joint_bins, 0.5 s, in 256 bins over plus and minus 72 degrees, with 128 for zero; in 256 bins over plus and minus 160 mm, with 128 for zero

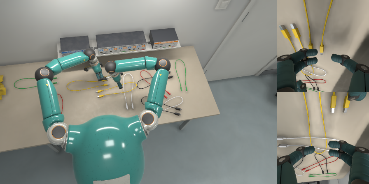R joints 127 58 -86 117 95 -94 80, 455 -134 87, 10 -25 -96, 99 11 7, 32, tips 0 -28 130, 12 21 131, -12 21 131. L joints 127 42 -95 81 -61 68 61, 536 -20 53, -13 -25 -96, 99 3 -15, 32, tips 0 29 130, 12 -20 131, -12 -20 131. Torso joints 354. Base. Camera -239 -7 1347, 42 -17 -89, -19 -98 10

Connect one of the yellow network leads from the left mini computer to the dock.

128 127 127 127 127 128 132 41 128 131 128 128 127 128 128 127 128 127 126 128 127 128 126 132 43 128 126 128 128 129 128 128 129 128 128 128 128 128
